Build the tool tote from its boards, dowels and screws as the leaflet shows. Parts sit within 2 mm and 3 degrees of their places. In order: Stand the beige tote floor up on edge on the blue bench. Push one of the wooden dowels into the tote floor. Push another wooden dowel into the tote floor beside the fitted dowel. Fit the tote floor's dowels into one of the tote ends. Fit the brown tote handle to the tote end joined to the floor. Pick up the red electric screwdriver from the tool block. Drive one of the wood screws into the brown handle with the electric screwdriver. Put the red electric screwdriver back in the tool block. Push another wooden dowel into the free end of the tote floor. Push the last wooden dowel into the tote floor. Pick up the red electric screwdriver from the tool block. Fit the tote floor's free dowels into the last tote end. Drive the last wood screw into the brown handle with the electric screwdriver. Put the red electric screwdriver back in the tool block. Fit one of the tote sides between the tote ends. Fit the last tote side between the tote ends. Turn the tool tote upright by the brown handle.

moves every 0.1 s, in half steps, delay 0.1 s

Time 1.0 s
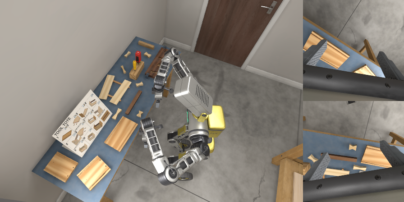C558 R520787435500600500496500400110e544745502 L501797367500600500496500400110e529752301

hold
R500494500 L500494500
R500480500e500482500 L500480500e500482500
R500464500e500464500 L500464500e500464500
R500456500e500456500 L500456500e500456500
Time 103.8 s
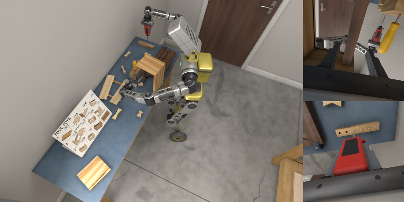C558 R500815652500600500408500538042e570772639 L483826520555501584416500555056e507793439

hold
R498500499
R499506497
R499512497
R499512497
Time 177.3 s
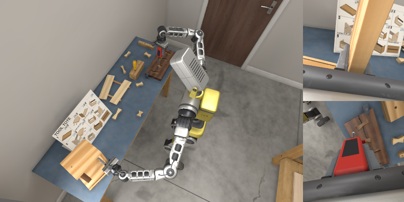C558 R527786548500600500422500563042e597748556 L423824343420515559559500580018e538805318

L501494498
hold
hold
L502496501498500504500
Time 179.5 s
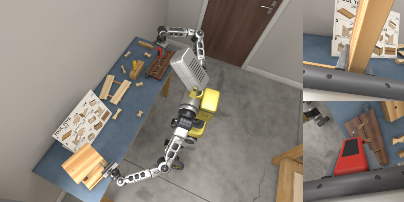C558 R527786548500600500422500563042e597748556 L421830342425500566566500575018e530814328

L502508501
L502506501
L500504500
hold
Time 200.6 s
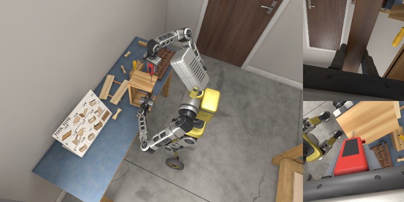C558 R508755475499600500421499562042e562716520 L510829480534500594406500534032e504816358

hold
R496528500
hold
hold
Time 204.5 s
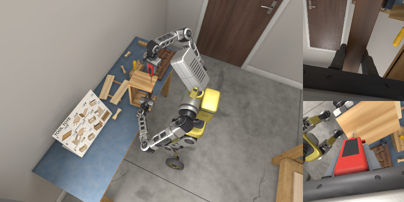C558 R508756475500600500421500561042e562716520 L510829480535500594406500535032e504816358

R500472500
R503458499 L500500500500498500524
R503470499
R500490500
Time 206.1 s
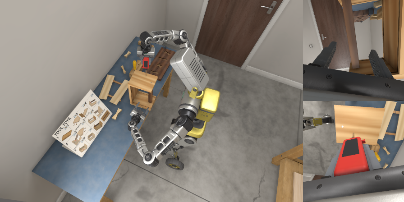C558 R497746483500600500400500499042e555718516 L492824440534530589422456545073e509793330

R487498510502476501500 L458488422486520557500
L460490428486524557500
R500498500500500500500 L463492431485526554500
L465496435484528552500
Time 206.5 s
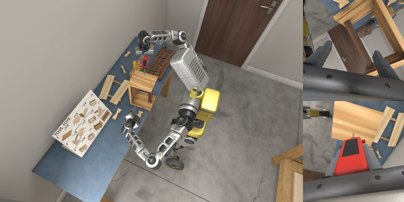C558 R496746484500600501401500489042e554719516 L484822425531551580451436559089e512786326

R500500500 L466498437484532552500
L469498441483536549500
L471500446482538547500
L472502449481540544500
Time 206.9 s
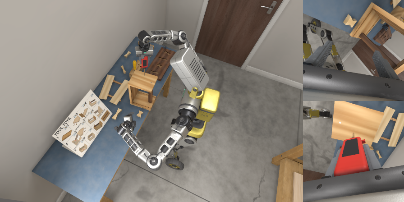C558 R496747484500600501401500489042e554719516 L476821410525574563500435576089e513781324

L475506452480542541500
L477508457480544539500
L480510461479546537500
L483510464476548535500
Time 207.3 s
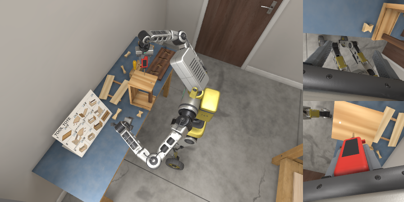C558 R496747484500600501401500489042e554719516 L470823400517589543543454577089e511780325

L485512469476550531500
L486514472475550528500
L487516475474550524500
L490516478473552521500e486492511
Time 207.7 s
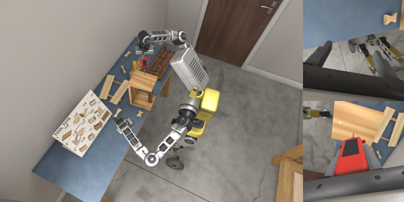C558 R496747484500600501401500489042e554719516 L467826393509598519578481560089e508780328

L491516481471554520500e485494513
L494514484473550517500
L497510492483530510500
hold
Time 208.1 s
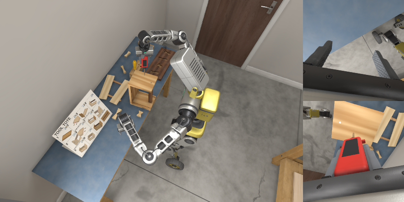C558 R496747484500600501401500489042e554719516 L466829390500600500595500532089e505779330

hold
L501500498
B500500499
L500500500 B504500492
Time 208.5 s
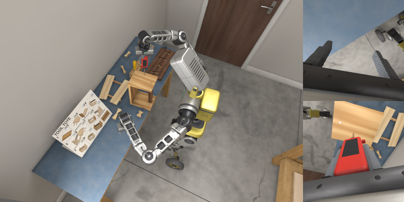C558 R496747484500600501401500489042e554719516 L466829390500600499595500531089e505779330

B510500479
B518499464
R498500504 L498502504 B524499451
R500500504 L498500504 B529499441
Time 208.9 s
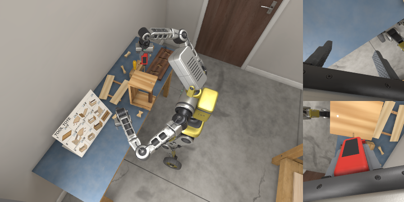C558 R495747496500600501400500499042e557719522 L456829406500600500598500522089e489779342

R501498503 L499500502 B532498434
L499500502 B534498430
B534498430
R502498501 B532498433
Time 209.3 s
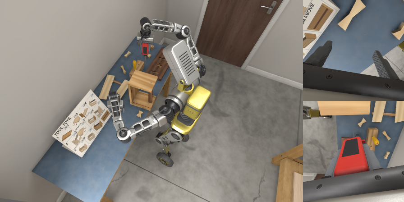C558 R498747521500600501402500520042e564719533 L440829441500600499600500501089e460779372

B529498439
B524498448
B519499460
L502498496 B512500475
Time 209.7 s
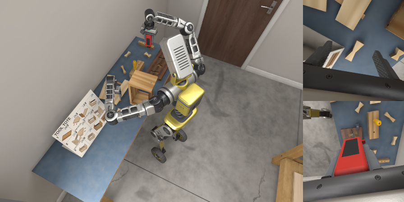C558 R505747540500600501407500536042e571719541 L434829470500600499599500485089e442779399

R498496495 B505500489
L501500494
hold
L500500500
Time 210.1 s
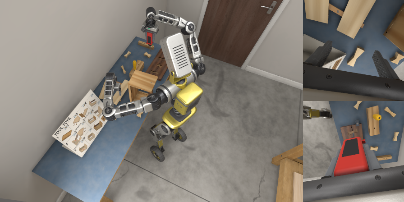C558 R505746541500600501407500538042e572719542 L434829473500600499599500483089e441779401

hold
hold
hold
R483534519
R465572539 L496502505
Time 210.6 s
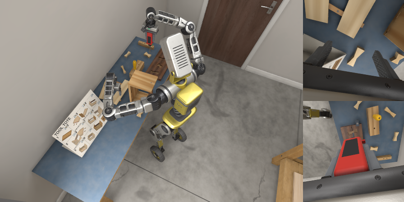C558 R505746541500600501407500538042e572719542 L434829473500600499599500483089e441779401

R459588550 L471518531
R459586550 L449534556
R459584548 L440540567
R459584548 L437540568
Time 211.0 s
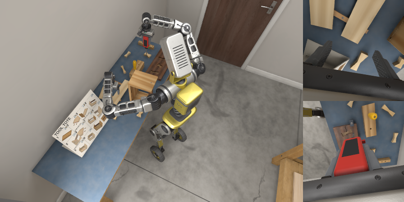C558 R496767552500600501407500538042e565730548 L427833481500600499599500483089e439782413

R460582546e466542509 L437538568
R460582546e461544505 L437538568
R460582546e458550501 L438540567
R460584546e455554498 L442540562
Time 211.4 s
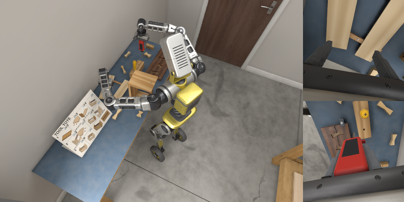C558 R487785563500600501407500538042e556741549 L413842496501600499599499483089e440786432

R464580541e457554494 L462542542
R472576534500502500500e463552490 L480542520
R483568519 L493528506
R493556506
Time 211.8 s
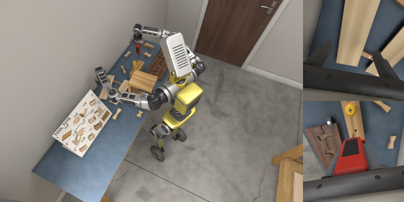C558 R480804571501600500408500538042e548752548 L406851504500600499599500483089e443788443

R499530502 L500500500
R500508500
hold
hold
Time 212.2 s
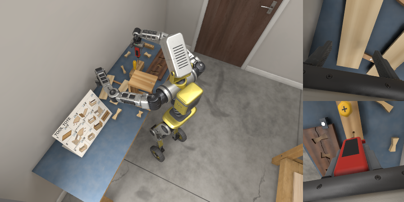C558 R479810572500600501408500538042e548754549 L406852504500600499598500483089e443788443

R500506500 L502518501
R500514500 L501538503500502500500
R500518500 L501542503
R502516501 L499536502
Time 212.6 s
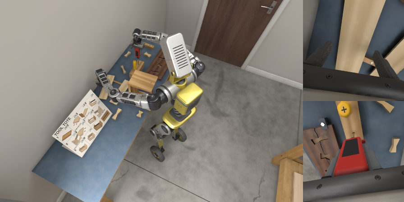C558 R479813572500600500408500538042e548755549 L406858504500600499598500482089e445791445

R502514501 L500530500
R500512500 L502524501
R499508497499500502500
L501504498
